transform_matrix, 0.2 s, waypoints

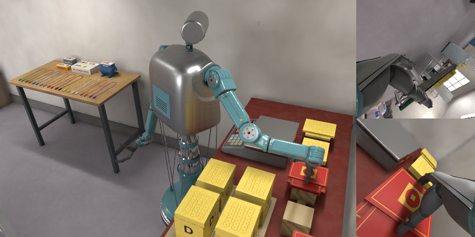R 239 -675 905, 4 -2 -100, 88 48 3, 96, tips 15 -25 115, 21 116 117, 4 119 116. L -379 236 739, -92 2 39, 39 1 92, 96, tips 15 12 123, 21 -106 124, 4 -106 125. Base. Camera -810 -1246 1933, 43 72 -54, 83 -55 -7
right matrix: -0.475 0.879 0.042 0.239 0.879 0.476 -0.016 -0.675 -0.034 0.029 -0.999 0.905; gripper: 0.096; thumb: 0.015 -0.025 0.115; index: 0.021 0.116 0.117; middle: 0.004 0.119 0.116
left matrix: -0.012 0.391 -0.920 -0.379 -1.000 0.015 0.019 0.236 0.021 0.920 0.391 0.739; gripper: 0.096; thumb: 0.015 0.012 0.123; index: 0.021 -0.106 0.124; middle: 0.004 -0.106 0.125
base: 0.000 0.000 0.000

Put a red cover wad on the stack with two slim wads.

right matrix: -0.475 0.879 0.044 0.240 0.880 0.476 -0.014 -0.674 -0.033 0.032 -0.999 0.905; thumb: 0.015 -0.026 0.114; index: 0.021 0.117 0.117; middle: 0.004 0.119 0.117
